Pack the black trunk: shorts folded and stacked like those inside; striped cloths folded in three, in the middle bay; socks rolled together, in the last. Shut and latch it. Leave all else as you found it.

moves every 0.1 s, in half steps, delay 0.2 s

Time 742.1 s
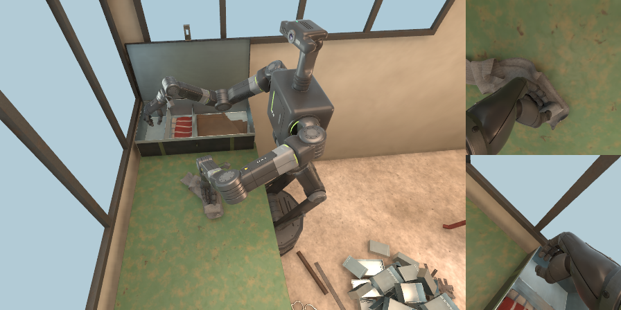C550 R400721486493600498405493470017t515531624i521563625m504563625r487563622l473565610e485714525 L475778405516562423513421440018t515469625i521437625m504436625r487436621l473435609e499687370

L498488516m499500501
L498484519502500501500m500502500
L498478519509500502500
L499474517516500502500m500502499
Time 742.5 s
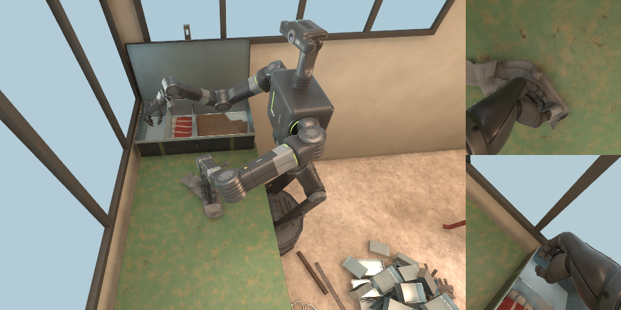C550 R400721486493600498405493470017t515531624i521563625m504563625r487563622l473565610e485714525 L475776407516562423512421440019t515469625i521437625m504434626r487436621l473435609e498687371

L500480510513500503500
hold
L503498500502500501500
hold
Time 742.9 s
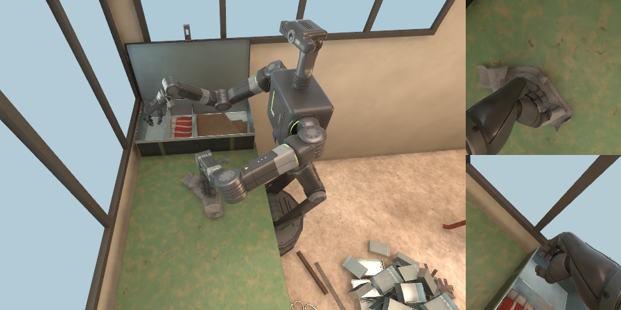C550 R400721486493600498405493470017t515531624i521563625m504563625r487563622l473565610e485714525 L474773410515568428514426434018t515469625i521437625m504437625r487436621l473435609e499685368

hold
L502488497516500502500t500506500i500495500m500495500r500494500l500494500
L502476494529498505500t500511500i500489500m500489500r500489500l500489500
L503472490538498507500t500513500i500487500m500487500r500489500l500487500
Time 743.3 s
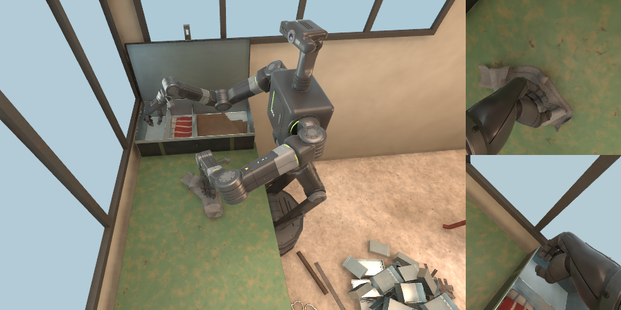C550 R400721486493600498405493470017t515531624i521563625m504563625r487563622l473565610e485714525 L474773410515568428514427433018t515469625i521437625m504437625r487436621l473435609e499685368

L504476488539500508500r500492500
L506482487538500510500
L505488484537498509500r500498500e553498440
L505490481538498507500
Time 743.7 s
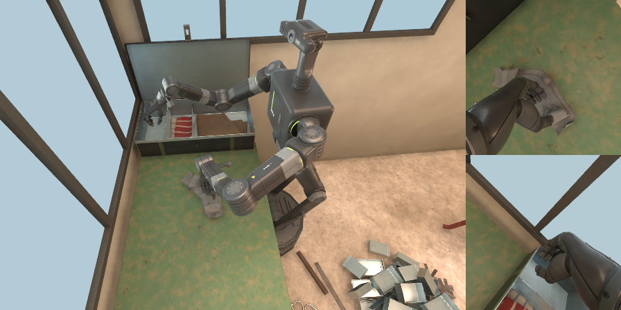C550 R400721486493600498405493470017t515531624i521563625m504563625r487563622l473565610e485714525 L474769410512584446517445418043t515482625i521424625m504424625r487424622l472421609e507683355

L504492475538498507500
L506494469538500507500
L509494463537500509500
L508496461537498509500
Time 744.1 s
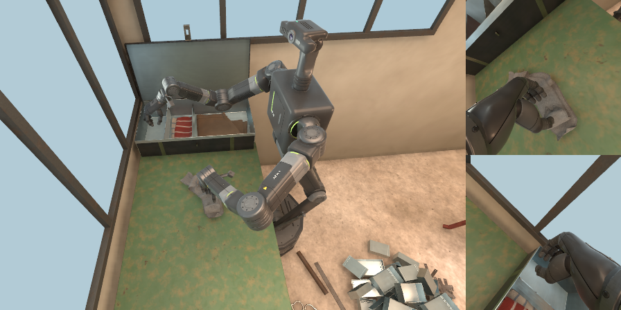C550 R400721486493600498405493470017t515531624i521563625m504563625r487563622l473565610e485714525 L475767407507595470521470407046t515483625i521423625m504423625r487422622l472420609e519684343

L506496461535498507500
L503498474523500506500
hold
hold
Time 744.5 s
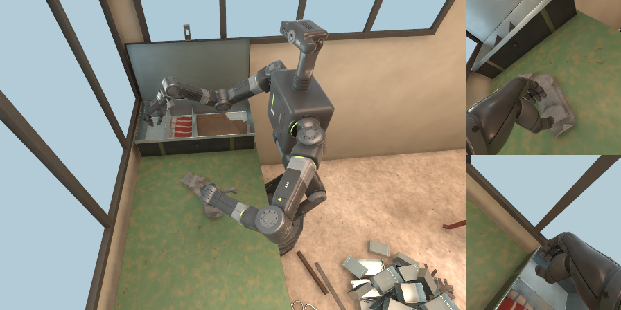C550 R400720486493600498405493470017t515531624i521563625m504563625r487563622l473565610e485714525 L476767400501600496522495403046t515483625i521423625m504423625r487422622l472420609e533687334

L502498504
hold
L504500498t500503500i500497500m500497500r500497500l500497500
L506504489
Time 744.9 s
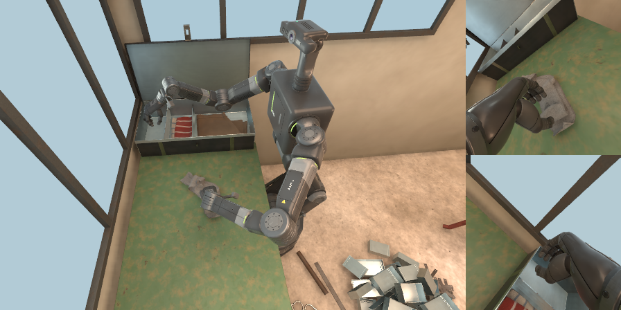C550 R400721486493600498405493470017t515531624i521563625m504563625r487563622l473565610e485714525 L476767399500600500522500402046t515483625i521423625m504423625r487422622l472420609e535688333

L508512483503500500500
L510518477
L510524475
L510528477502498501500
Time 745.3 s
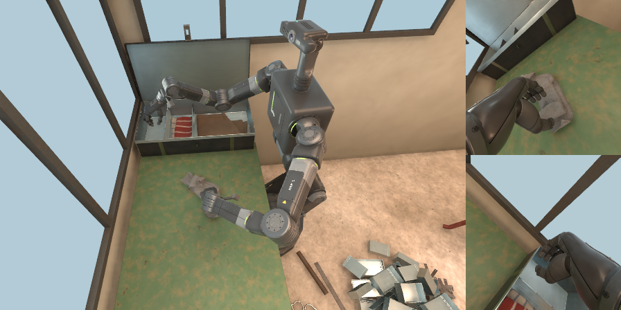C550 R400720486493600498405493470017t515531624i521563625m504563625r487563622l473565610e485714525 L476768397500600501522501402051t515486625i521420625m504420625r487420622l472418609e537688333

L508530483
L506532487502500501500
L502530491e495510506
L504524495
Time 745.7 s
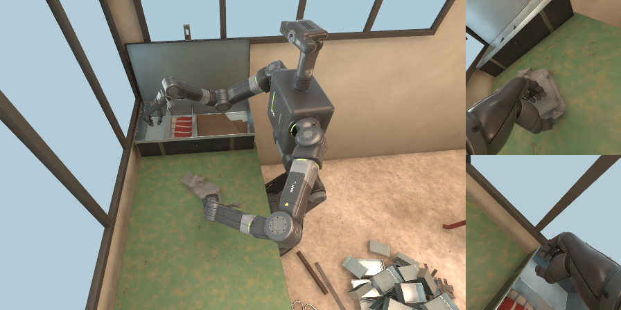C550 R400721486493600498405493470017t515531624i521563625m504563625r487563622l473565610e485714525 L478774392500600502523502403052t515486625i521420625m504420625r487420622l472418609e540691332

L501514498
hold
hold
hold
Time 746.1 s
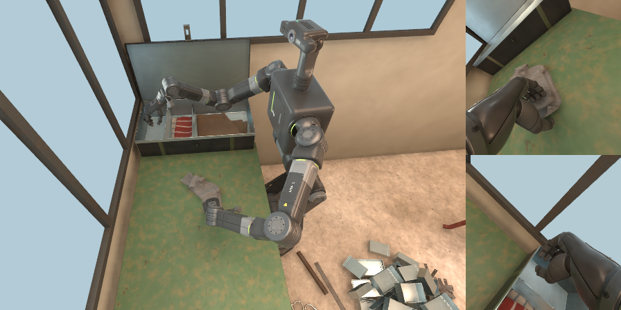C550 R400721486493600498405493470017t515531624i521563625m504563625r487563622l473565610e485714525 L478779390499600503522503403052t515486625i521420625m504420625r487420622l472418609e539693333

hold
L502506501
L502514501
L503518502
L502512501
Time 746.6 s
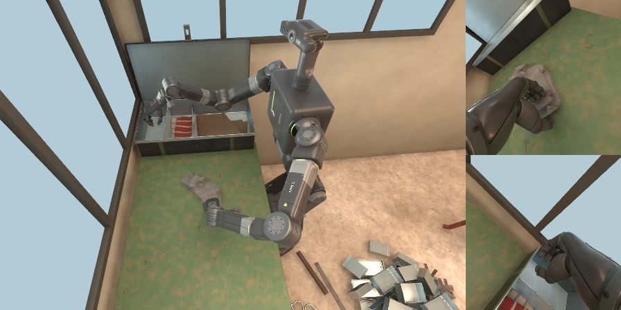C550 R400721486493600498405493470017t515531624i521563625m504563625r487563622l473565610e485714525 L478780390499600502522502403052t515486625i521420625m504420625r487420622l472418609e539693333

L503508500
Lm501499501
Li499499501m501498501
hold
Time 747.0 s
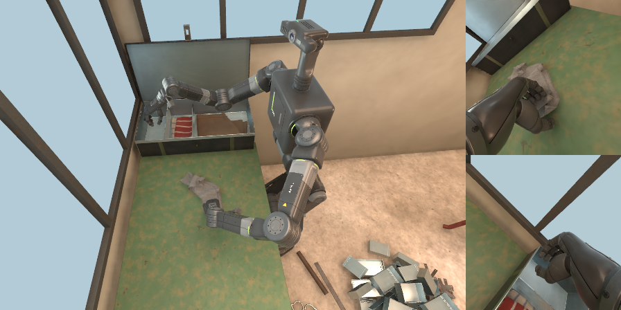C550 R400720486493600498405493470017t515531624i521563625m504563625r487563622l473565610e485714525 L478782391499600503522503403051t515486625i521420625m504421624r487420622l472418609e539695334

hold
Lm500498502
Lt500497500i500502500m500501502r500502500l500502500
L503508502t500495500i500505500m500504501r500505500l500505500
L502508504t500495500i500505500m500505500r500505500
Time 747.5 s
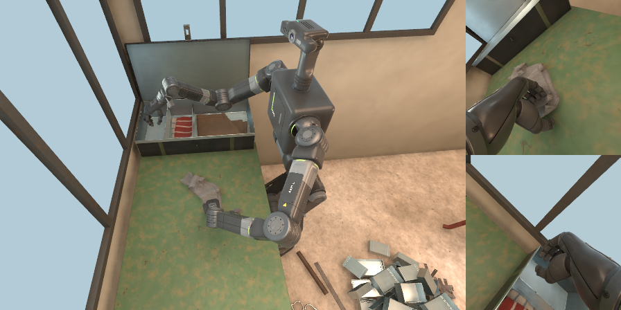C550 R400720486493600498405493470017t515531624i521563625m504563625r487563622l473565610e485714525 L478782391499600504522504403051t515486625i521420626m504421625r487420622l472418609e539695334

L502508504t500495500i500506500m500505500r500505500l500505500
L502508504t500496500i500506500m500504501r500505500l500505500
L503508502t500496500i500506500m500504501r500505500l500505500
L503508502498500499500t500496500i500507500m500504501r500505500l500505500
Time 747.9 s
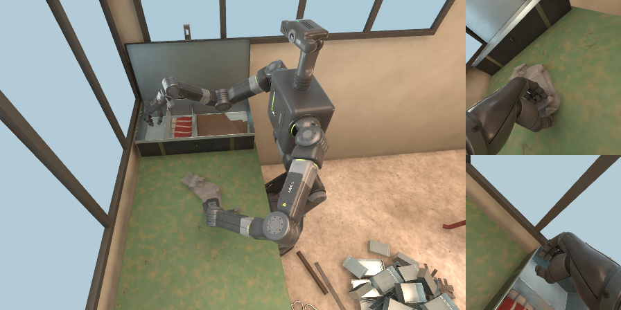C550 R400721486493600498405493470017t515531624i521563625m504563625r487563622l473565610e485714525 L478782392499600504522504403039t515480625i521426626m504426625r487426622l472424609e538695334

L503508502t500495500i500507500m500504501r500505500l500505500
L503508502t500495500i499507500m500504501r500505500l500505500
L503508502t500495499i499508499m500504500r500505500l500505500
L503510502498500499500t500495500i500508499m500505500r500505500l500505500
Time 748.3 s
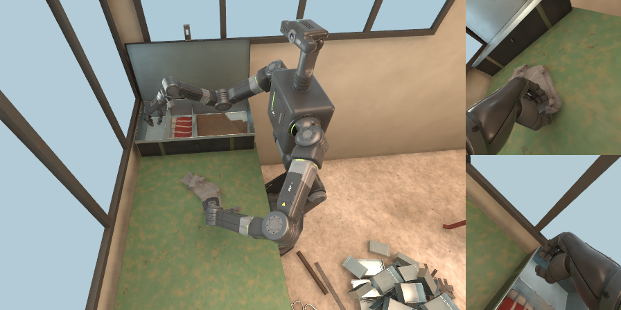C550 R400721486493600498405493470017t515531624i521563625m504563625r487563622l473565610e485714525 L478782393499600504522504403028t515475625i522432626m504432625r488432622l472431609e538695335

L503510502500500500500t500496500i500508499m500504500r500505500l500505500
L504508501t500496500m500504501r500505500l500505500
L504508501t500495500i500506500m500503501r500505500l500506500
L503508502500500500500t500495500i500500499m500503501r500505500l501506500
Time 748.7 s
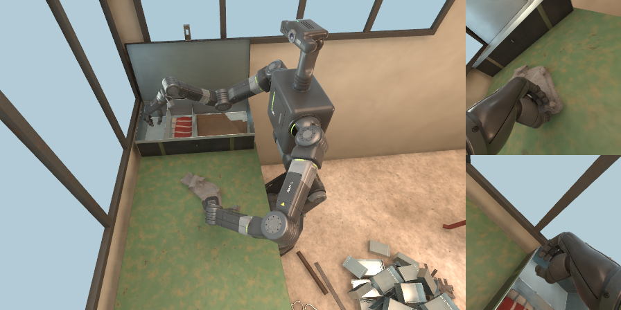C550 R400721486493600498405493470017t515531624i521563625m504563625r487563622l473565610e485714525 L477782395499600505522505403016t515470624i521440626m504438624r488438622l472437609e537696335

L503508502t500495500i500499500m500504501r500506500l501506500
L503508502500500500500t500494500i500498500m500504501r500506500l500506500
L503508502501500498500t500494500m500504501r500506500l500505500
L505508504503500500500t499493499m500498500r500506500l500505500
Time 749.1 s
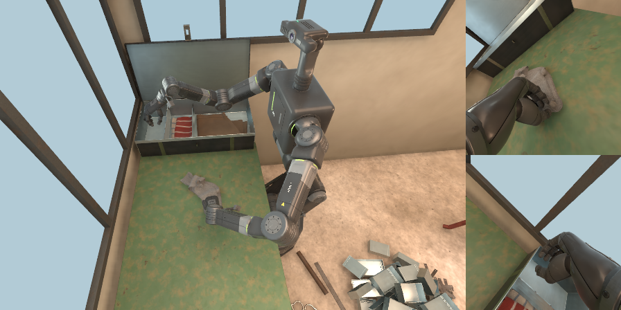C550 R400720486493600498405493470017t515531624i521563625m504563625r487563622l473565610e485714525 L477782396498600506522506403008t516466625i521442625m504443625r487444622l473445609e537696335

L503508502t499492499r500506499
Lt499491499
Lt500494498i500501500m500499501r500497499l500497500
Lt501482492i499508497m500503499l500495500
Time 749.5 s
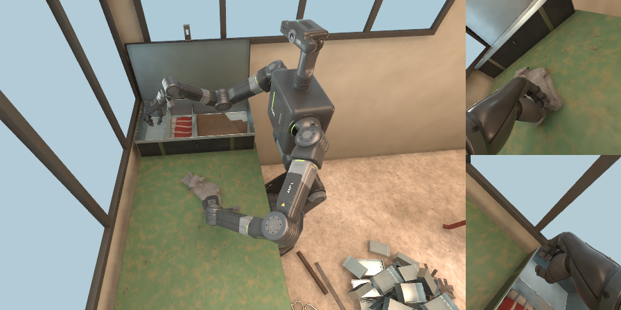C550 R400721486493600498405493470017t515531624i521563625m504563625r487563622l473565610e485714525 L477782396498600508522508403004t515461625i521441625m504443624r487451622l472450610e538697335

Lt503469484i499516494m500508498
Lt505463478i499520491m500510496
hold
Lt504466480
